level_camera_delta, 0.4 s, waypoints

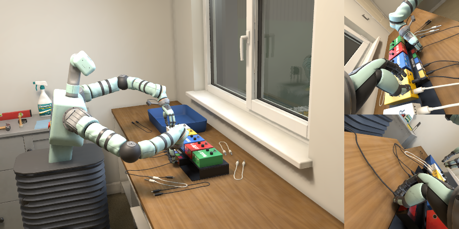R -39 771 1755, 3 100 2, -38 0 93, 5, tips 13 29 105, 20 46 105, 6 47 105. L -50 650 1967, 0 100 -1, -62 0 79, 19, tips 12 -23 104, 20 -55 105, 6 -55 105. Base. Camera 804, -2 29 96, 100 5 0

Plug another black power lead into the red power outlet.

R512501499500500500495t500519493i498491496m498489494 L500500500500500500499t501500500i500500500m500500500 B500500500
